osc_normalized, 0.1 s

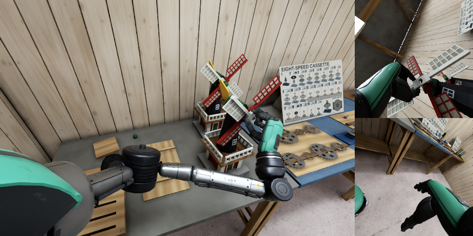R 115 -449 791, 1 1 -100, 100 0 1, 96, tips 15 -12 123, 21 106 124, 4 106 125, -13 107 122, -28 104 102. L 564 35 1177, 65 76 2, -51 46 -73, 9, tips 15 -30 124, 15 -63 126, 6 -45 62, -10 -43 56, -22 -42 51. Base. Head 29 34. Camera 84 42 1466, 72 40 -58, 48 -88 -1

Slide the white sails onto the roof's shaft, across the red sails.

[0.000, 0.000, 0.000, 0.000, 0.000, 0.000, -1.00, 0.000, 0.000, 0.000, 0.000, 0.000, 0.000, 0.000, 0.000, 0.000, 0.000, 0.000, 0.000, 0.000, 0.000, 0.000, 0.002, 0.004, -0.003, 0.000, 0.000, 0.000, 1.00, 0.000, 0.000, 0.000, 0.000, 0.000, 0.000, 0.000, 0.000, 0.000, 0.000, 0.000, 0.000, 0.000, 0.000, 0.000, 0.000, 0.000, 0.000, 0.000, 0.000]
